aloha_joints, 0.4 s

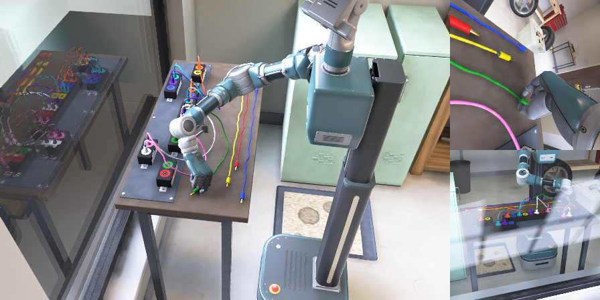R joints 58 18 -78 83 98 -71 -100, 446 112 15, 16 26 -95, -85 52 0, 8, tips 15 31 124, 15 65 125, 6 43 72, -10 40 65, -22 39 58. Torso joints 742. Base. Camera 196 1061 1120, 12 -72 -69, -99 -16 0
[1.021, 0.320, -1.368, 1.441, 1.716, -1.244, -1.753, 0.08, 0.015, 0.031, 0.124, 0.015, 0.065, 0.125, 0.006, 0.043, 0.072, -0.010, 0.040, 0.065, -0.022, 0.039, 0.058, 0.742, 0.000, 0.000, 0.000]

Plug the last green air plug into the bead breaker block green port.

[0.938, 0.410, -1.308, 1.547, 1.699, -1.120, -1.894, 0.03, 0.015, 0.034, 0.123, 0.016, 0.061, 0.124, 0.006, 0.043, 0.067, -0.010, 0.041, 0.060, -0.021, 0.040, 0.055, 0.742, 0.000, 0.000, 0.000]
